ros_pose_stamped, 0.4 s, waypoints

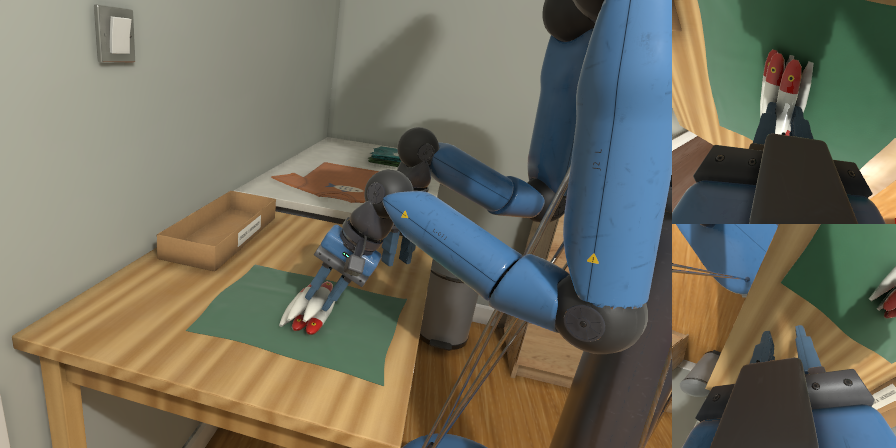R 302 -65 833, 2 1 -100, 67 74 2, 33. L 393 118 809, 40 3 -92, -91 -6 -40, 24. Base. Camera 170 798 1220, 28 -89 -36, -94 -33 11
right_pose: {position: {x: 0.3017, y: -0.0648, z: 0.8334}, orientation: {x: 0.358, y: 0.933, z: 0.010, w: 0.007}}
right_gripper: {position: 0.0333}
left_pose: {position: {x: 0.3927, y: 0.1184, z: 0.8090}, orientation: {x: -0.713, y: 0.670, z: -0.140, w: 0.151}}
left_gripper: {position: 0.0236}
base: {forward: 0.0000, left: 0.0000, turn_left: 0.000}

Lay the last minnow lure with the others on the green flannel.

right_pose: {position: {x: 0.3018, y: -0.0648, z: 0.8333}, orientation: {x: 0.358, y: 0.933, z: 0.010, w: 0.006}}
left_pose: {position: {x: 0.3927, y: 0.1184, z: 0.8092}, orientation: {x: -0.713, y: 0.670, z: -0.140, w: 0.151}}
left_gripper: {position: 0.0386}
base: {forward: 0.0000, left: -0.0001, turn_left: 0.000}
